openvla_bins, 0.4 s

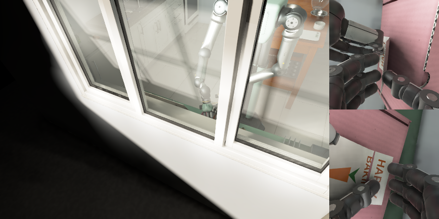R 336 87 1615, 21 94 27, -27 32 -91, 11, tips 0 -15 144, 23 13 146, 0 13 146, -23 14 147. L 400 29 1644, -58 80 -14, 32 38 87, 0, tips 0 6 142, 23 -15 147, 0 -12 144, -23 -15 147. Base. Camera 1365, -11 -68 -72

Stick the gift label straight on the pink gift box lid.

128 128 128 128 128 128 43 128 128 128 128 128 128 128 128 128 128 128 128 139 117 138 128 128 128 46 128 141 130 128 124 128 128 121 130 128 124 128 128 128 128
